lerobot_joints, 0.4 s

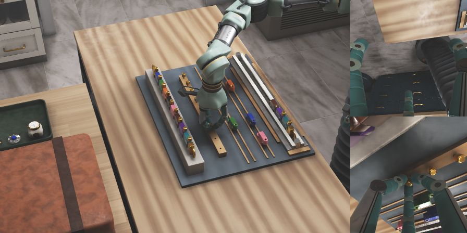R joints 87 41 -97 68 -118 97 -10, 600 -333 935, 0 0 -100, -99 -14 0, 9, tips 0 -11 148, 11 6 148, -12 7 148. L joints 112 30 -92 88 -114 124 -74, 519 153 1175, 0 0 -100, 0 -100 0, 142, tips 0 82 147, 71 -41 147, -71 -41 147. Torso joints 411. Base. Camera 1487 592 2136, -46 -57 -67, -77 64 -2
{"right_j1.pos": 87.1, "right_j2.pos": 40.8, "right_j3.pos": -96.7, "right_j4.pos": 68.1, "right_j5.pos": -118.4, "right_j6.pos": 96.9, "right_j7.pos": -9.9, "right_grip.pos": 6, "right_thumb_x.pos": 0.0, "right_thumb_y.pos": -11.1, "right_thumb_z.pos": 148.1, "right_index_x.pos": 10.9, "right_index_y.pos": 6.3, "right_index_z.pos": 148.2, "right_middle_x.pos": -11.9, "right_middle_y.pos": 7.1, "right_middle_z.pos": 148.4, "left_j1.pos": 112.0, "left_j2.pos": 29.9, "left_j3.pos": -92.1, "left_j4.pos": 87.6, "left_j5.pos": -114.3, "left_j6.pos": 123.5, "left_j7.pos": -74.0, "left_grip.pos": 100, "left_thumb_x.pos": 0.0, "left_thumb_y.pos": 82.0, "left_thumb_z.pos": 146.6, "left_index_x.pos": 71.1, "left_index_y.pos": -41.1, "left_index_z.pos": 146.5, "left_middle_x.pos": -71.1, "left_middle_y.pos": -41.0, "left_middle_z.pos": 146.5, "t1.pos": 410.6, "forward.pos": 0.0, "left.pos": 0.0, "turn_left.pos": 0.0}

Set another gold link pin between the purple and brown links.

{"right_j1.pos": 87.8, "right_j2.pos": 41.1, "right_j3.pos": -96.8, "right_j4.pos": 68.7, "right_j5.pos": -118.4, "right_j6.pos": 97.6, "right_j7.pos": -9.9, "right_grip.pos": 0, "right_thumb_x.pos": 0.0, "right_thumb_y.pos": 0.9, "right_thumb_z.pos": 140.3, "right_index_x.pos": -4.6, "right_index_y.pos": -2.9, "right_index_z.pos": 137.5, "right_middle_x.pos": 3.3, "right_middle_y.pos": -2.3, "right_middle_z.pos": 137.8, "left_j1.pos": 112.1, "left_j2.pos": 29.9, "left_j3.pos": -92.1, "left_j4.pos": 87.6, "left_j5.pos": -114.3, "left_j6.pos": 123.6, "left_j7.pos": -74.0, "left_grip.pos": 100, "left_thumb_x.pos": 0.0, "left_thumb_y.pos": 82.0, "left_thumb_z.pos": 146.6, "left_index_x.pos": 71.1, "left_index_y.pos": -41.1, "left_index_z.pos": 146.5, "left_middle_x.pos": -71.1, "left_middle_y.pos": -41.0, "left_middle_z.pos": 146.5, "t1.pos": 410.5, "forward.pos": 0.0, "left.pos": 0.0, "turn_left.pos": 0.0}
